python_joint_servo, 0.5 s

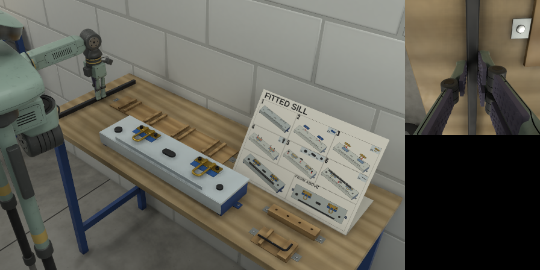R joints -90 96 82 97 83 97 -13, 618 344 30, 0 0 -100, 9 -100 0, 13. Torso joints 618. Base. Camera -132 -1146 976, 54 60 -59, 74 -67 1
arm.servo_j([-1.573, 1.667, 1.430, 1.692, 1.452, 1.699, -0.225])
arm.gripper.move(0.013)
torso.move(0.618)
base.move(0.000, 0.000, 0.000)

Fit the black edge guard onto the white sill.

arm.servo_j([-1.586, 1.818, 1.346, 1.762, 1.279, 1.734, -0.201])
arm.gripper.move(0.000)
